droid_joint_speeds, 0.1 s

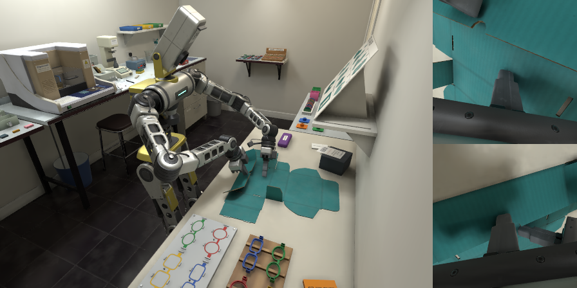R joints 60 40 -82 110 -125 60 -112, 432 -55 42, 29 38 -88, -14 92 36, 0. L joints 59 22 -74 71 87 -57 39, 511 -2 16, 6 -58 -81, 0 82 -58, 0. Torso joints 464. Base. Camera 684 -1017 736, -33 81 -48, 93 37 -2

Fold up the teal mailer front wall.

[-0.01, -0.01, -0.01, -0.03, -0.01, -0.02, -0.01, 1.00, 0.00, 0.00, 0.00, 0.01, 0.00, 0.00, 0.01, 1.00, -0.002, 0.000, 0.000, 0.00]
